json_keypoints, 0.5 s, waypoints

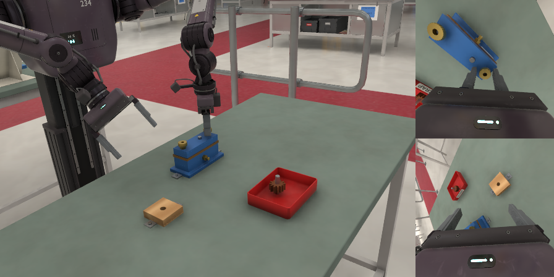R 495 -91 177, 58 28 -76, -37 -74 -56, 110. L 466 191 96, 0 0 -100, -71 70 0, 37. Base. Camera 1230 -542 552, -66 63 -42, 71 70 -6
{"right": {"points": [424.8, -125.0, 268.9, 518.5, -43.0, 213.2, 470.5, -139.5, 141.2]}, "left": {"points": [466.0, 190.7, 215.8, 445.6, 210.6, 95.8, 486.1, 170.6, 95.8]}, "base": [0.0, 0.0, 0.000]}

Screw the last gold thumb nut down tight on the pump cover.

{"right": {"points": [424.9, -125.1, 268.9, 518.6, -43.1, 213.3, 470.6, -139.5, 141.2]}, "left": {"points": [466.1, 191.7, 215.2, 438.2, 185.0, 95.3, 493.6, 197.9, 95.1]}, "base": [0.1, 0.1, 0.000]}
